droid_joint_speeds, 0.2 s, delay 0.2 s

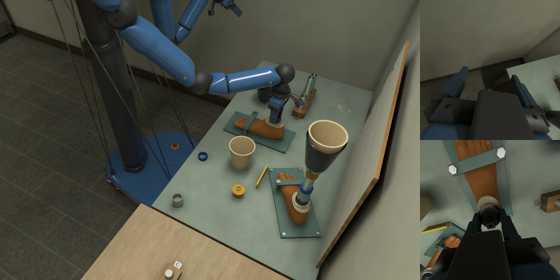R joints -12 34 66 0 -101 -142, 621 -97 121, 0 0 -100, 43 90 0, 43. L joints 45 -4 142 0 -93 0, 372 506 288, 50 50 -71, 71 -71 0, 94. Torso joints 637. Base. Camera 491 -1100 1044, -10 67 -74, 99 15 0

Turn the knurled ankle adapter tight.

[0.00, 0.00, 0.01, 0.00, -0.01, 1.97, 0.65, 0.01, 0.00, 0.00, 0.01, 0.00, 0.00, 0.00, 0.000, 0.000, 0.000, 0.00]
